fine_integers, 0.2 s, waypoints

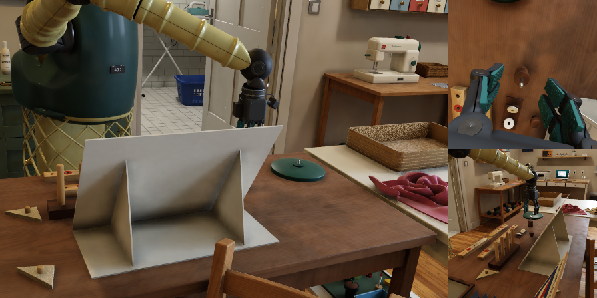R 861 -27 115, 0 0 -100, 87 -50 0, 67. Camera 1692 -1020 567, -64 69 -33, 71 70 8
86122,-2681,11452,27155,15781,80,6743

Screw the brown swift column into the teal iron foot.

86062,-3071,10546,27082,15896,259,5044
